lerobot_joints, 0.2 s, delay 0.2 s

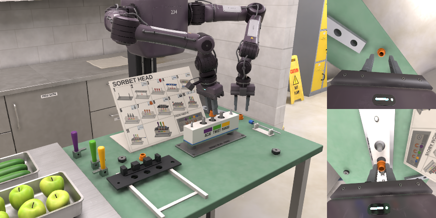R joints 89 26 -101 94 -67 2 69, 476 -24 143, 0 21 -98, -100 0 0, 22. L joints 91 59 -122 114 -60 -12 96, 379 263 58, 0 0 -100, 71 71 0, 42. Torso joints 852. Base. Camera 1336 -859 604, -77 53 -36, 57 82 -2
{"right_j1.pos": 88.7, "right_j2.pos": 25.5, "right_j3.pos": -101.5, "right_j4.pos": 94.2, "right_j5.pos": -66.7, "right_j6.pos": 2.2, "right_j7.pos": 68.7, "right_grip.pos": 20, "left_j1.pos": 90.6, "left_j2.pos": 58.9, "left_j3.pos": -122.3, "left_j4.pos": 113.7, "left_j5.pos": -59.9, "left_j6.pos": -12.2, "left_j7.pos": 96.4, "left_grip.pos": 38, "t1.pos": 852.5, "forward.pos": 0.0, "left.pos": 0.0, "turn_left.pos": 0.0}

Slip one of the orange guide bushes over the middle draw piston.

{"right_j1.pos": 86.6, "right_j2.pos": 24.6, "right_j3.pos": -104.3, "right_j4.pos": 92.3, "right_j5.pos": -63.1, "right_j6.pos": 0.7, "right_j7.pos": 67.4, "right_grip.pos": 8, "left_j1.pos": 90.5, "left_j2.pos": 58.8, "left_j3.pos": -122.4, "left_j4.pos": 113.7, "left_j5.pos": -59.8, "left_j6.pos": -12.2, "left_j7.pos": 96.4, "left_grip.pos": 38, "t1.pos": 853.1, "forward.pos": -0.1, "left.pos": -0.1, "turn_left.pos": 0.0}
